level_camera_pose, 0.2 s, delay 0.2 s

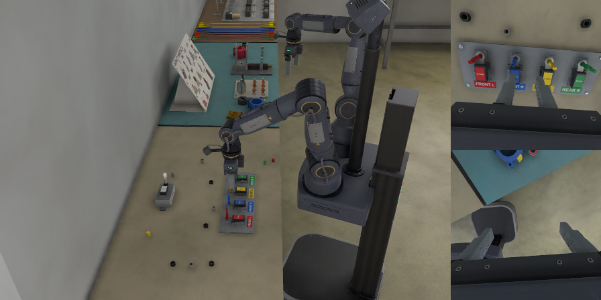R 290 931 2036, 0 100 0, 43 0 90, 110. L -7 1069 1347, 0 100 0, 9 -1 100, 32. Base. Camera 1177, -2 57 82, 100 3 0
R572733759500600500543500590110 L498767587500600500509499600032 B500500500

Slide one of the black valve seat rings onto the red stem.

L492769560500600500509500600032
